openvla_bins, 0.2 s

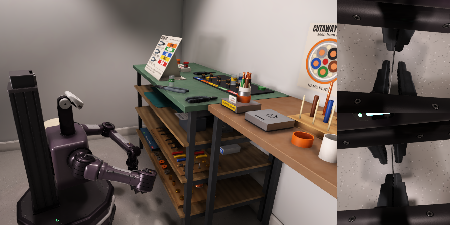R -225 553 1634, -43 57 70, 74 -22 63, 0. L -253 535 1659, -2 94 35, -74 22 -63, 12. Base. Camera 1187, 2 -94 -35

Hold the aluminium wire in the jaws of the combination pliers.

128 128 128 128 128 128 1 129 130 130 129 131 128 27 128 128 128
